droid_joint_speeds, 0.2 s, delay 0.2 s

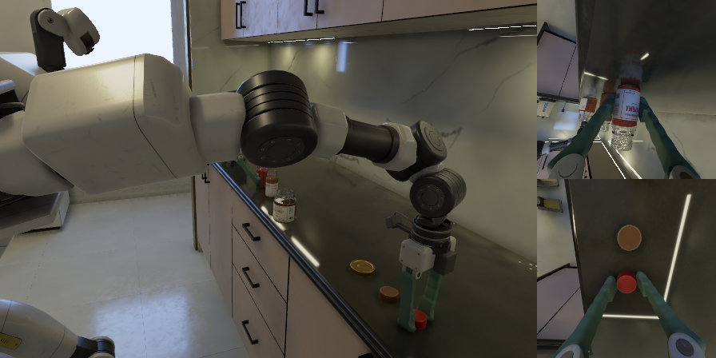R joints 137 20 -141 43 -65 41 -165, 751 -426 17, 0 0 -100, 98 21 0, 40. L joints -51 128 53 64 -8 53 70, 743 394 34, 31 -76 -57, 93 38 0, 39. Torso joints 351. Camera 263 -875 477, 35 88 -31, 93 -36 3

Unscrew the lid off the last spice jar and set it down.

[0.01, 0.01, 0.01, 0.01, 0.00, -0.01, 0.00, 0.46, 0.01, 0.00, -0.01, 0.00, -0.01, 0.00, 0.00, 0.30, 0.000]
